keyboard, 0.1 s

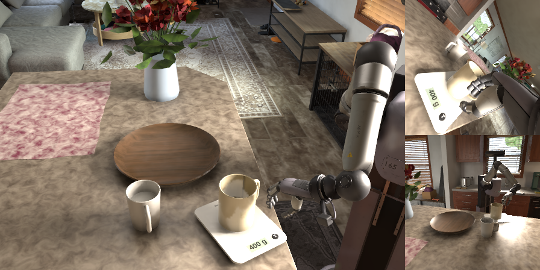R 189 666 710, -28 95 15, -76 -31 57, 26, tips 13 20 104, 18 59 105, 4 59 105, -10 59 102. Camera 789, 0 54 84, 100 -1 0

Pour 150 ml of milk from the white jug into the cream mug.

> a8 r13 k2 q1 x1
